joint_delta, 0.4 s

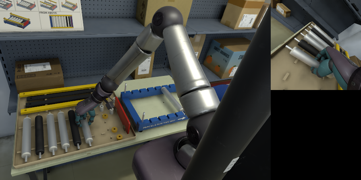R joints 0 59 23 98 46 24 -120, 474 249 27, 0 0 -100, 2 100 0, 13, tips 16 28 124, 16 68 125, 6 43 71, -10 40 63, -21 39 57. Torso joints 664. Base. Camera -157 358 710, 71 -38 -59, -39 -91 13

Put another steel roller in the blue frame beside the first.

R499396481532480563562487t502523492i503474491m500500495r500500497l500500497 B500500500
